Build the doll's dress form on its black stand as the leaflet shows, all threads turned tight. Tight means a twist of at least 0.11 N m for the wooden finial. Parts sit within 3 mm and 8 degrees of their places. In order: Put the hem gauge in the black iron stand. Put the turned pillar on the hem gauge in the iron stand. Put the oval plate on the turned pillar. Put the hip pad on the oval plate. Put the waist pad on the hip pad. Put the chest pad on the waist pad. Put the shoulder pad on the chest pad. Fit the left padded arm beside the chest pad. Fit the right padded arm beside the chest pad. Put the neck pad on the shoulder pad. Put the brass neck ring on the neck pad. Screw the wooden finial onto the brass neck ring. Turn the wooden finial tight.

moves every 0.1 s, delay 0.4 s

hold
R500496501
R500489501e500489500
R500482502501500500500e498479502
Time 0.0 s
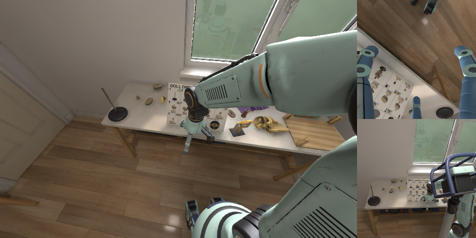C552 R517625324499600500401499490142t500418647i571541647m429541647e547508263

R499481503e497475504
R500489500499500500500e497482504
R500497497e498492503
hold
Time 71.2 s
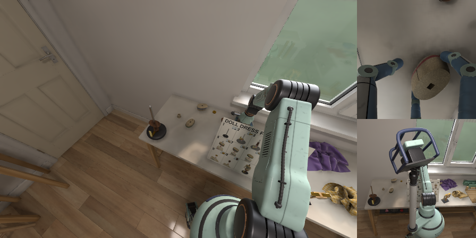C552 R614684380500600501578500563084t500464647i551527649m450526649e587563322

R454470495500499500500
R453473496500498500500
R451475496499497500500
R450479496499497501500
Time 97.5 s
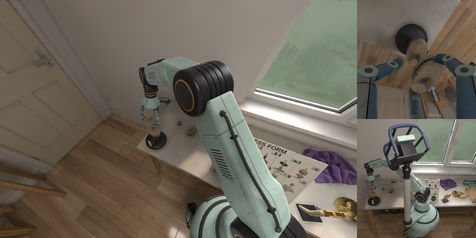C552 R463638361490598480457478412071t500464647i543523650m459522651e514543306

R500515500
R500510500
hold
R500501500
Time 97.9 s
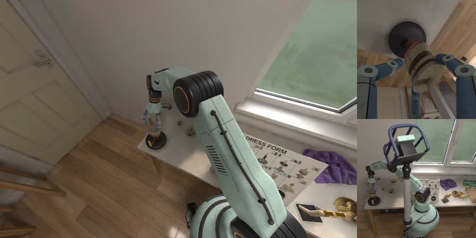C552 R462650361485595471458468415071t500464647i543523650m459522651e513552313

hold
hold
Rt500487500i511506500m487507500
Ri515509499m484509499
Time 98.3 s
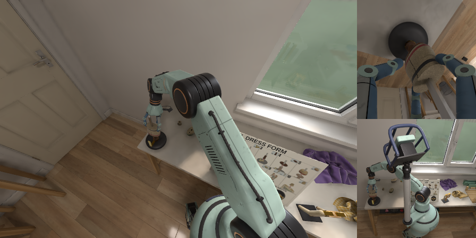C552 R462653361485595471458468415071t500464647i543523650m459522651e513555314

Ri516509498m484509498
Ri504503497m495504497
Rm501501498
Ri496499499
Ri496499499m504499499
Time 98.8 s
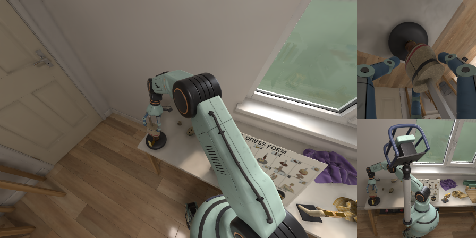C552 R463653361485595472458468415090t500455647i550527651m450527651e513554314

Ri496499499m503499499
Rm503499499
hold
Rm500500499
hold
R500499501
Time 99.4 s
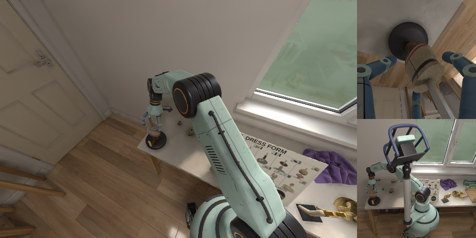C552 R462653361485595472458468415094t500451647i551529647m449529648e513554314

R502491505
R506482510
R513476516500502499500
R521478521501504498500
R532490523502508497500
R540505523502511496500
R543513523502512495500
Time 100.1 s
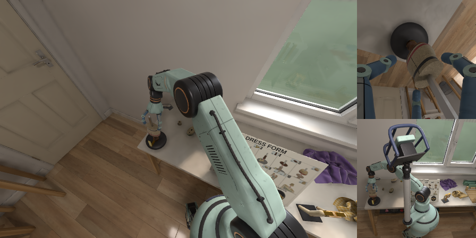C552 R464649364485595472458468415094t500451647i550529647m450529647e514554314

R543515523502512494500
R543516522503513495500
R543516522503513495500
R543515522503513495500
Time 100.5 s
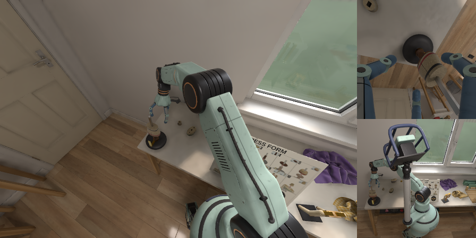C552 R477645373486596475447472420094t500451647i550529647m450529647e521552317

R543515522503513495500
R544515522503513495500
R543515522503513496500
R543515523504512496500
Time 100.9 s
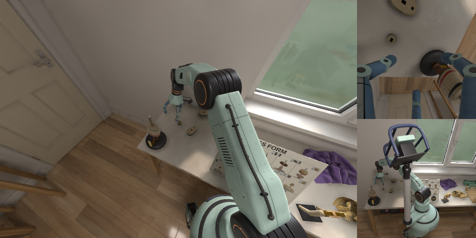C552 R496652383489598481431478431094t500451647i550529647m450529647e528555321

R543515522504512496500
R543515522504513496500
R543515522504513497500
R543515522504513497500
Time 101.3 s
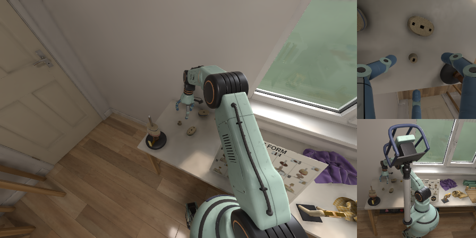C552 R514658393492599487418486445094t500451647i550529647m450529647e536560326

R542515522504513497500
R541515521504513497500
R539514520503512497500
R530510515503509498500
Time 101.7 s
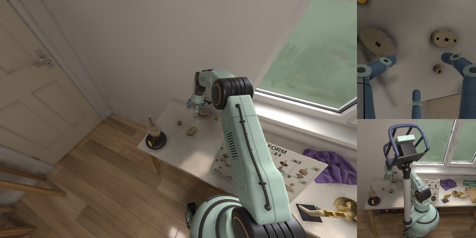C552 R534665403495600493408492462094t500451647i550529647m450529647e545567330

R520507510503506499500
R510503506502503499500
hold
hold
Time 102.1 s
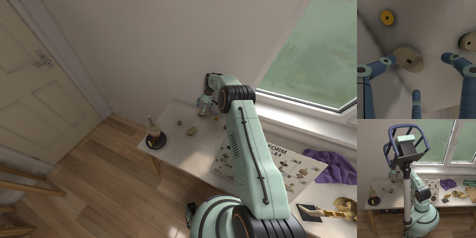C552 R551671413498600498402498480094t500451647i550529647m450529647e553577333

hold
R500505499500503500500
R500512500500505500500
R499521500500505500500
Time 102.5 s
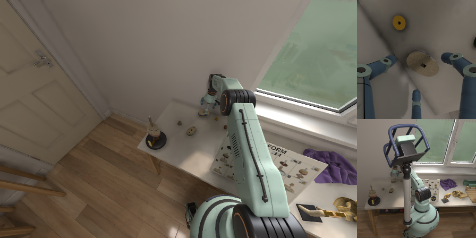C552 R557673416499600501401499485094t500451647i550529647m450529647e556581334

R499526500
R500523500500501500500
R500516500
R500508500
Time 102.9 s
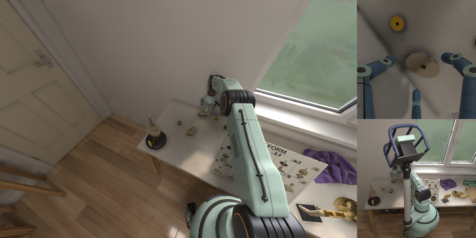C552 R557675416499600501401499489094t500451647i550529647m450529647e556582334

R500503500
hold
hold
Ri491494500m508495500
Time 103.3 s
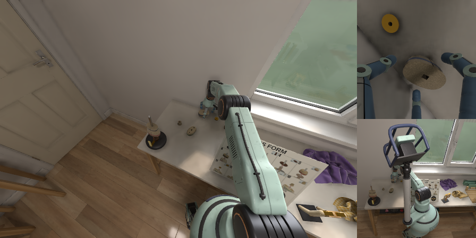C552 R557685416499600500400499492094t500451647i550529647m450529647e556589335

Ri490494500m510494500
Ri496497503m504498503
Ri496498502m504498502
Ri496498502m504498502
Ri493496501m506496501
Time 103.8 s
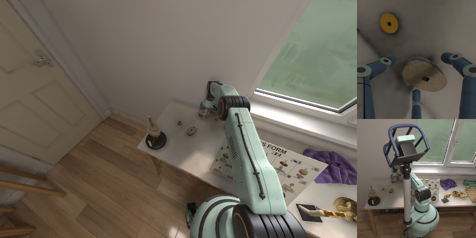C552 R557685416499600501400499492091t500451647i548528647m451528647e556590335

Ri493496501m506496501
Ri493496501m507496501
Ri493496500m507496501
Ri492495500m507496500
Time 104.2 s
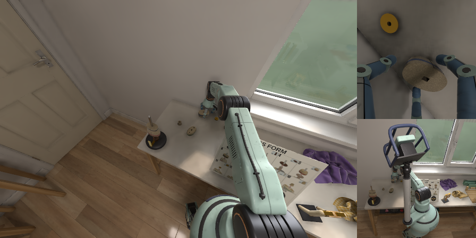C552 R557685416499600501400499492080t500451647i541524649m458524649e556590335

Ri492495500m508496500
Ri491496499m509496499
Ri492498499
hold
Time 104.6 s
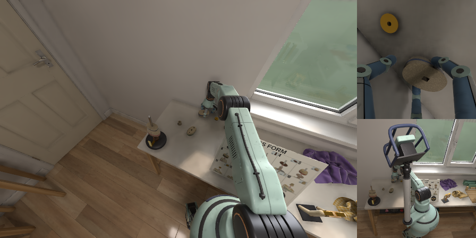C552 R557685416499600501400499492068t500451647i533519650m466520650e556590335

Rm508499499
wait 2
R500490500
R500479500
R498466499500501500500
R494459496500502500500
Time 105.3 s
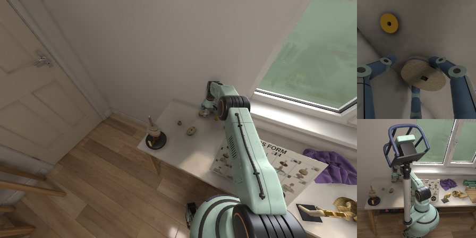C552 R557685416499600501400499492065t500451647i532516651m467517651e556590335

R480462490500504500500
R467469482499506500500
R461473478499507500500
R460472479500507500500
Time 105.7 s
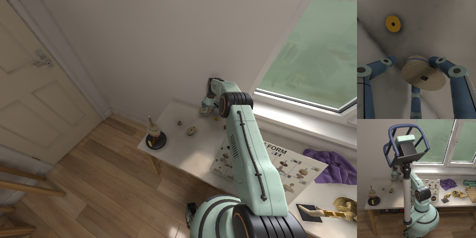C552 R556677416499600501400499492065t500451647i532516651m467517651e555583334

R461473479499506500500
R460473479499506500500
R461473479499507500500
R461473479499507501500
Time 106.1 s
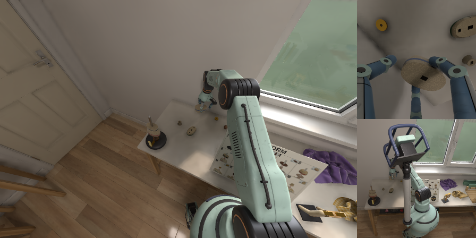C552 R544663409499600501400499500065t500451647i532516651m467517651e549565329

R460473478499507501500
R461473479499506500500
R461473478500506500500
R462473477500507500500
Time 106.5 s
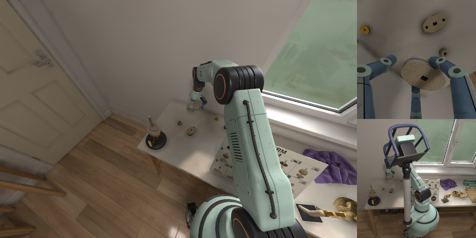C552 R527651400500600501401499510065t500451647i532516651m467517651e541551322

R464473475499507501500
R464473474499507501500
R464474472499506500500
R465474471499506500500
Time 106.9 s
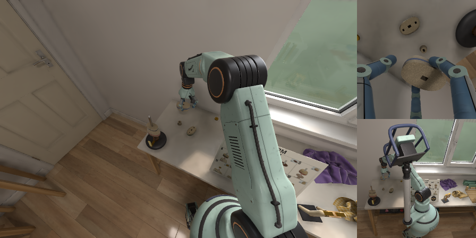C552 R510639390499600501402499520065t500451647i532516651m467517651e534541314

R467474469500507501500
R469474468500507501500
R468473468499506500500
R467475469499506500500
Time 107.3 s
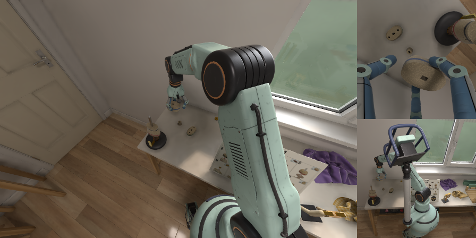C552 R494628378499600501405499530065t500451647i532516651m467517651e528534305

R465480474499504500500
R464485479499502500500
R472497487
R483507493
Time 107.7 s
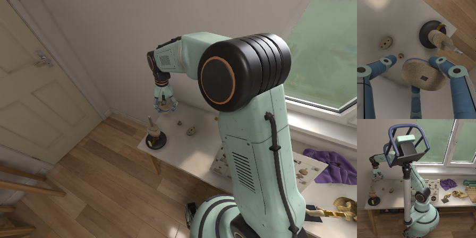C552 R480616364499600501408499539065t500451647i532516651m467517651e525526295

R494508497500500501500
hold
hold
hold
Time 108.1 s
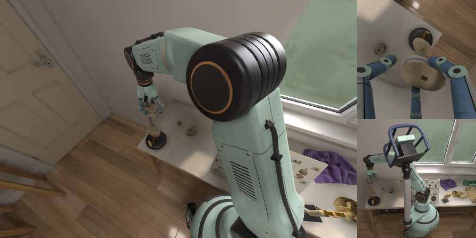C552 R466610355499600500410499543065t500451647i532516651m467517651e520526291

hold
R499502500
R500504500
R500506500
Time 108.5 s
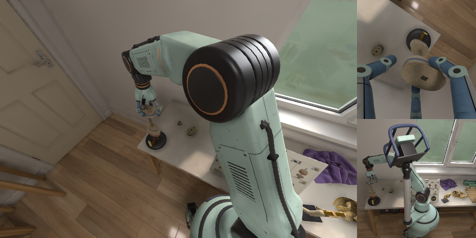C552 R465612354498600500410498543065t500451647i532516651m467517651e519526291

R500505500
R500505500
R500505500501500501500
R500506500
R500505500
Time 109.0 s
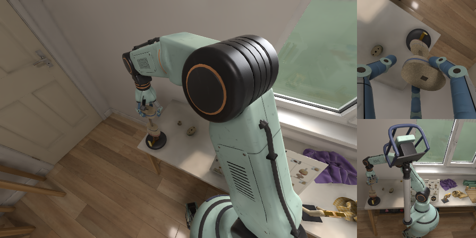C552 R464614354498600500410498543065t500451647i532516651m467517651e519526291

R500506500
R500506500
R500505500
R500505500
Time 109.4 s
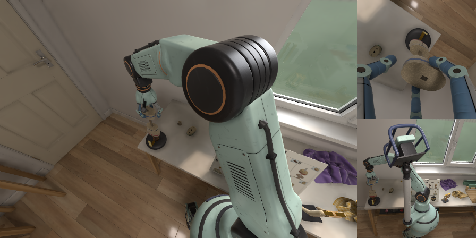C552 R464616354498600501410497543065t500451647i532516651m467517651e519526291

R500506500
R500505500
R500503500
hold
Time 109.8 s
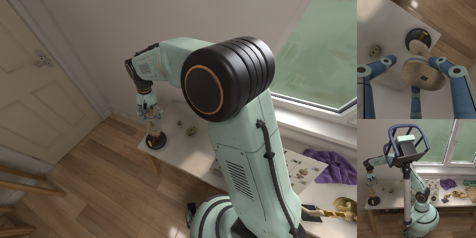C552 R464619354498600501410497543065t500451647i532516651m467517651e518527292

hold
hold
R500510500
R500521500
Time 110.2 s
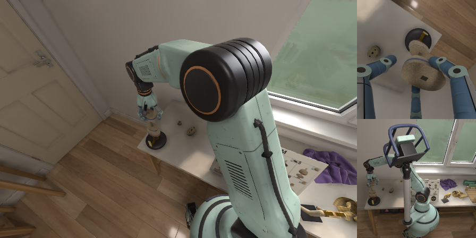C552 R464621354498600501410497543065t500451647i532516651m467517651e518527292

R500530500
R500533500
R501529499
R501522499
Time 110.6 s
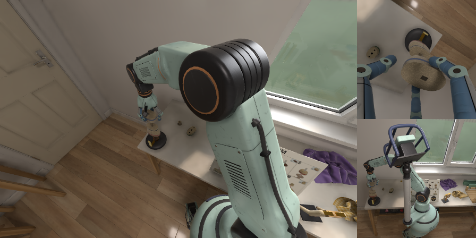C552 R464624354498600501410498543065t500451647i532516651m467517651e518528293

R500515500
R500510500
R500505500
hold
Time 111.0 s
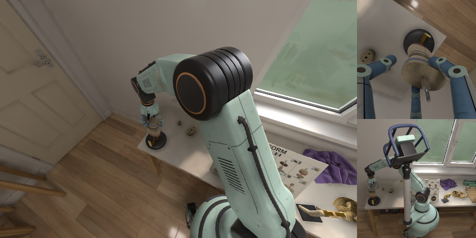C552 R464637354498600501410498543065t500451647i532516651m467517651e515532296

hold
Rt500513500i516509501m484509501
hold
Ri516509500m484509500
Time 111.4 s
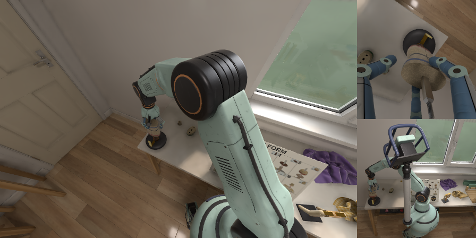C552 R464640354498600501410497543065t500451647i532516651m467517651e514534297

Ri516510498m485509498
Ri511508497m489507497
Ri509507497m492506497
Ri507505496m494505496
hold
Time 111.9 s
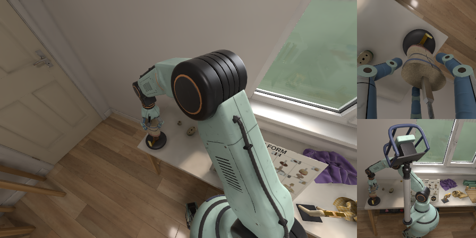C552 R464640354498600501410497543079t500463647i546524652m453526652e514534297

hold
hold
hold
R500489500
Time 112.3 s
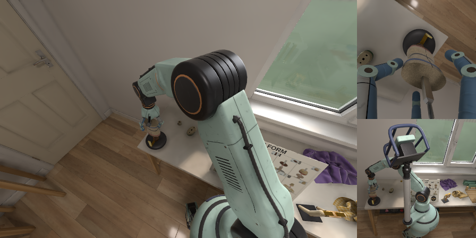C552 R464640354498600501410497543097t500464647i558533649m442533649e514534297

R501479498
R507477491500502499500
R514484484499503499500
R525500480499504500500
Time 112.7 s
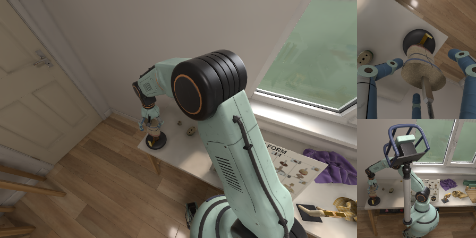C552 R464640354498600501410498543102t500464647i561535647m439535647e514534297

R535516481500505500500
R539526494500505499500
R540530509499505499500
R539530517499505500500
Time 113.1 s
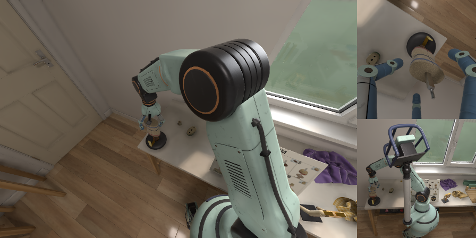C552 R469632350498600501411498546102t500464647i561535647m439535647e518528293

R540530518500505500500
R541530518500505499500
R540530518500505499500
R539531518500504499500
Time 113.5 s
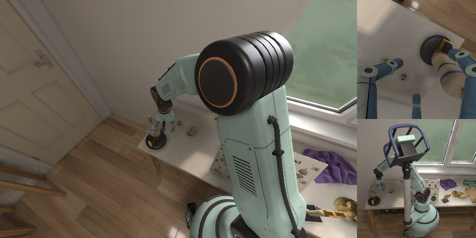C552 R486644349498600500415498553102t500464647i561535647m439535647e524526293

R539531518500504500500
R540530518501505500500
R540529518501505499500
R538529517500505499500
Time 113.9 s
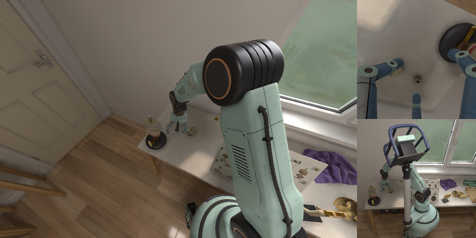C552 R503657357499600500419499559102t500464647i561535647m439535647e529531302

R535527516500504499500
R528522512501504499500
R519514508
R509507504501501500500
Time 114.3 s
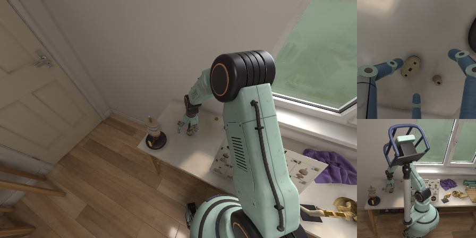C552 R520670365499600500424499564102t500464647i561535647m439535647e535539312

hold
hold
hold
hold
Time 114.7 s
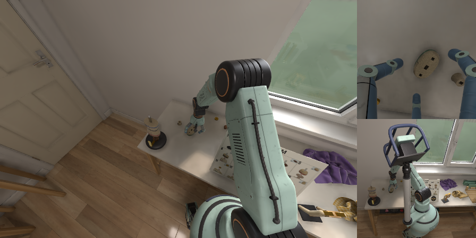C552 R531678370500600500427499568102t500464647i561535647m439535647e540546319

R499507501
R499515501
R500522500
R500524500
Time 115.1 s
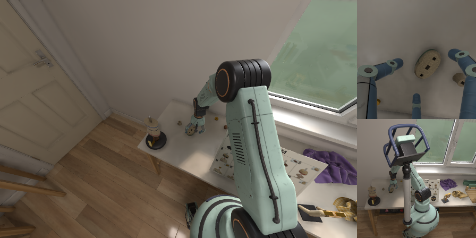C552 R531678370499600501427499568102t500464647i561535647m439535647e541547319

R500521500
R500514500
R500507500
hold
